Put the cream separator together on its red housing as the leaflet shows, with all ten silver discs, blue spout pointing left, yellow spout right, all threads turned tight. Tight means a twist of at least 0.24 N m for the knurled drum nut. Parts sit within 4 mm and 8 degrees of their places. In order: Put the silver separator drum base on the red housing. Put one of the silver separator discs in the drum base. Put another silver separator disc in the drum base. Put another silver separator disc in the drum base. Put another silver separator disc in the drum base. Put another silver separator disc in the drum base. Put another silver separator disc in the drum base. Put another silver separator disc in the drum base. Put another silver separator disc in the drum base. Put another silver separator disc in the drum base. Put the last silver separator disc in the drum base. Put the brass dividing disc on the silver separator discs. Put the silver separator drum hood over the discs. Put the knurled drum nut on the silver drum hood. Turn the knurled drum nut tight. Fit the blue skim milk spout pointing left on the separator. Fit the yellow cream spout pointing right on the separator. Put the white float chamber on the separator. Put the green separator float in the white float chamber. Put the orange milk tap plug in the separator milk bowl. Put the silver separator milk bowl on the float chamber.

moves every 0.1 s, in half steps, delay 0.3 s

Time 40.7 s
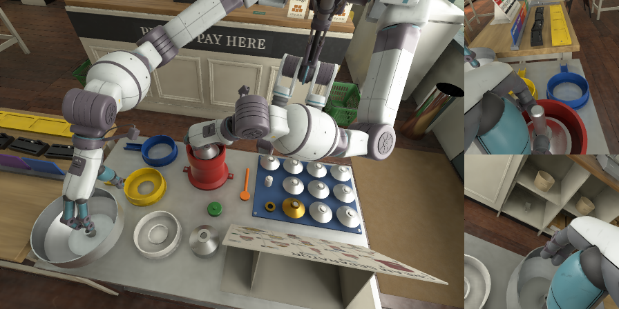C551 R417638321500600499464499407106t521494653i530621654m506621655e435598459 L483633372497592539599498511016t524467633i525417636m508446586e614628372

L571496428494506498500m500500503
L586498451493506500500
L598498476493506500500
L604500498493506500500
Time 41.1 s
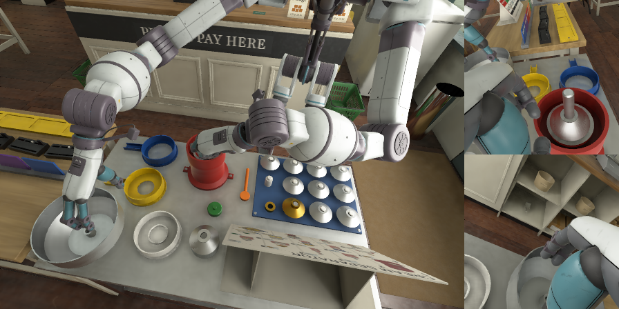C551 R417638321500600499464499407106t521494653i530621654m506621655e435598459 L494632357499594535600498508017t524468633i525415636m508446592e622624366

L605500511493506500500
L604506523496506499500
L600514532496506499500
L588528545494506498500
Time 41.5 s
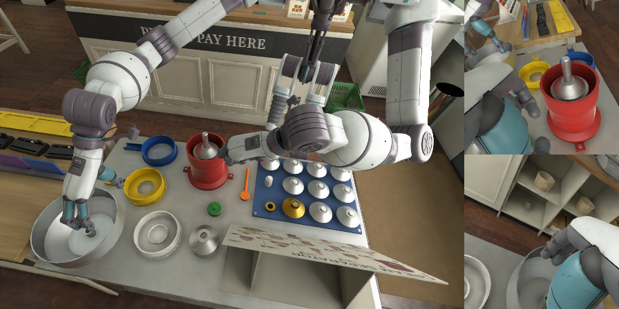C551 R417638321500600499464499407106t521494653i530621654m506621655e435598459 L519632355499596528600500504017t524468633i525415636m508446593e642624366

L573542559494506498500
L551558570496506499500
L531566576494506501500
L519572577493506500500
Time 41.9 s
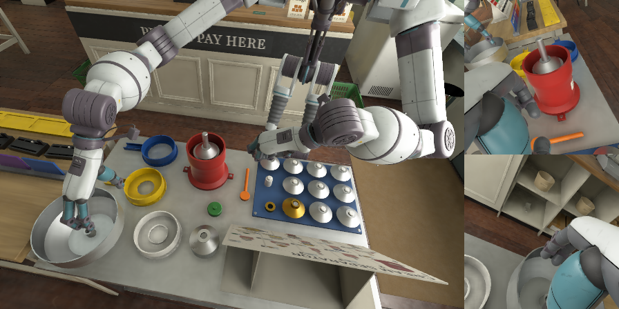C551 R417638321500600499464499407106t521494653i530621654m506621655e435598459 L537639365500597523600500500017t524468633i525415636m508446593e663627373

L513574571493506500500
L509576556494506501500
L507570539
L505560521
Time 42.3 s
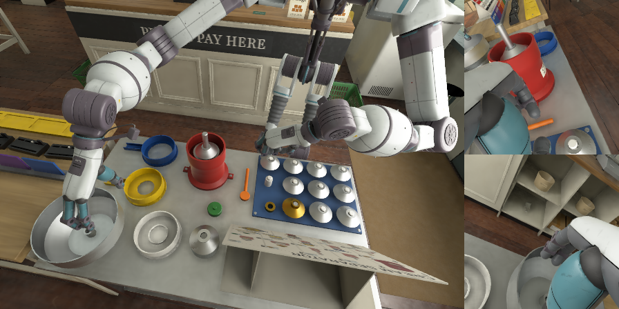C551 R417638321500600499464499407106t521494653i530621654m506621655e435598459 L541652379500598519600500496017t524468633i525415636m508446593e673632384

L503550507
L500536500
L500522500
L500510500
